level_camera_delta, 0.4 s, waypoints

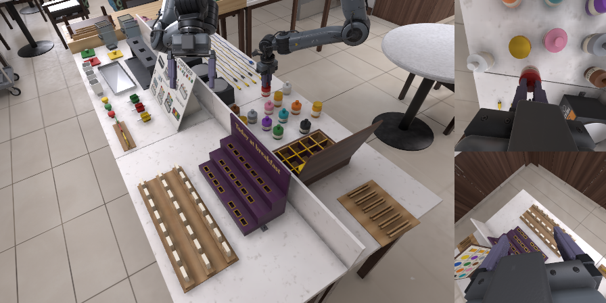R -120 415 633, -5 76 -64, -100 0 8, 94. L 147 813 1211, 0 100 0, -88 0 -48, 16. Base. Camera 922, -5 73 68, 100 6 0

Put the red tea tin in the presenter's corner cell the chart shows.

R500500500 L520450430499500499484 B500500500
